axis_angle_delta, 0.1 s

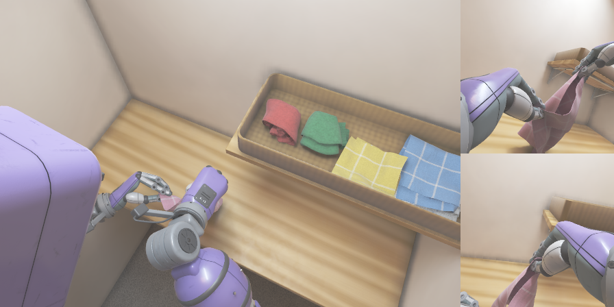R 433 18 1051, 39 36 -85, 91 -27 31, 0, tips 13 41 124, 21 49 125, 3 48 127, -13 47 121. L 398 120 943, 33 -89 -33, -86 -14 -49, 0, tips 14 -39 125, 22 -50 125, 4 -48 126, -12 -46 121. Base. Camera 183 -213 1748, 42 26 -87, 44 -90 -5

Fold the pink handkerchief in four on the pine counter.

right position: 0.0 0.0 -0.1; rotation: 0.80 -0.15 -0.59 5.3; thumb: 0.3 1.9 -0.7; index: -0.1 -1.1 -0.5; middle: 0.1 -0.7 -0.4; ring: 0.0 0.0 0.0
left position: 0.1 0.4 0.3; rotation: 0.86 -0.50 -0.12 2.2; thumb: 0.3 -2.2 -0.9; index: -0.2 1.2 -0.4; middle: 0.1 0.7 -0.3; ring: 0.0 0.0 0.0
base: 0.0 0.0 0.0
